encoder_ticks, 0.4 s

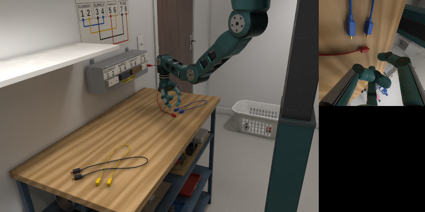R joints 30 40 60 1 -103 -167, 449 -184 61, -49 46 -74, -54 50 67, 35, tips 0 30 106, 21 12 153, -20 12 152. Torso joints 718. Base. Camera -57 1010 603, 40 -83 -39, -90 -43 -4
2388,2509,2731,2055,879,153,35,0,30,106,21,12,153,-20,12,152,718,0,0,2048

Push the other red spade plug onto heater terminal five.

2385,2486,2717,2052,946,154,35,0,30,106,21,12,152,-21,12,152,718,0,0,2048
